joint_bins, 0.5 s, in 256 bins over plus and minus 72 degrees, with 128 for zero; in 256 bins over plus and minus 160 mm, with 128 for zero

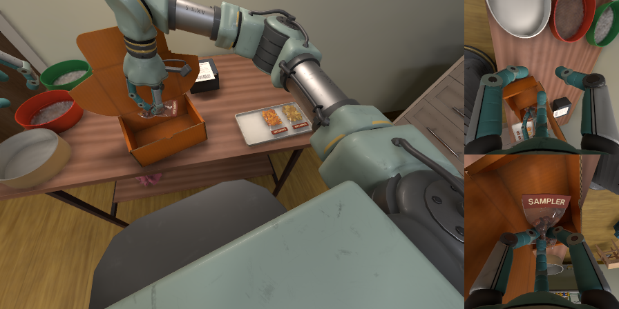R joints 89 16 -74 86 -130 116 77, 539 -4 134, 5 19 -98, -69 71 10, 7, tips 0 -10 147, 10 9 147, -10 5 147. L joints 100 40 -70 94 -143 129 28, 578 237 248, 35 -2 -94, 87 39 31, 51, tips 0 34 147, 29 -17 147, -29 -17 146. Torso joints 244. Base. Camera 90 -29 487, 49 -24 -83, -44 -90 0

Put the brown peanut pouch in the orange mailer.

128 128 128 127 129 128 127 0 128 128 128 128 128 128 128 128 128 128 128 128 128 128 128 128 93 128 128 128 128 128 128 128 128 128 128 128 128 128
